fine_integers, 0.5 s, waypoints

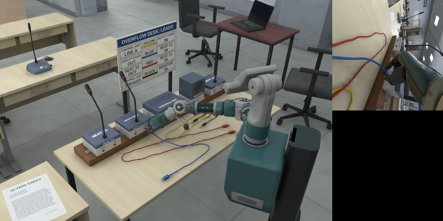R 623 -380 63, 58 -20 -79, 39 92 5, 2, tips 15 35 124, 16 59 125, 7 45 63, -10 42 56, -22 42 51. Base. Camera -28 891 1128, 34 -77 -55, -91 -41 0
62325,-38032,6345,5174,24272,-1090,247,1460,3463,12394,1562,5927,12520,674,4492,6266,-1008,4236,5606,-2175,4151,5117,0,0,0

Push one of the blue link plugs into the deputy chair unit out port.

62756,-38257,6523,5119,24311,-1099,0,1730,5841,11409,2070,3540,11476,667,4506,6310,-1057,4189,5646,-2106,4065,5196,-1,1,-1
